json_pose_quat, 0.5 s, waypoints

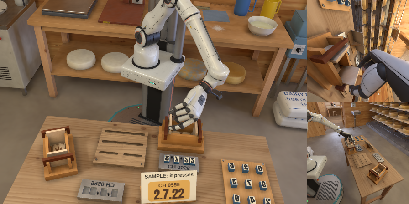R 497 358 144, 29 -71 -64, 93 38 0, 48, tips 21 19 177, 21 114 178, 9 64 90, -14 60 80, -31 60 72. Base. Camera 1403 645 1074, -69 -30 -66, -44 90 6
{"arm": {"position": [0.497, 0.358, 0.144], "rotation": [0.351, 0.506, 0.752, -0.236], "gripper": 0.048, "thumb": [0.021, 0.019, 0.177], "index": [0.021, 0.114, 0.178], "middle": [0.009, 0.064, 0.090], "ring": [-0.014, 0.060, 0.080], "little": [-0.031, 0.060, 0.072]}, "base": [0.000, 0.000, 0.000]}

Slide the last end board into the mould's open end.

{"arm": {"position": [0.496, 0.358, 0.115], "rotation": [0.351, 0.506, 0.752, -0.234], "gripper": 0.033, "thumb": [0.024, 0.059, 0.168], "index": [0.025, 0.075, 0.170], "ring": [-0.014, 0.061, 0.080]}}
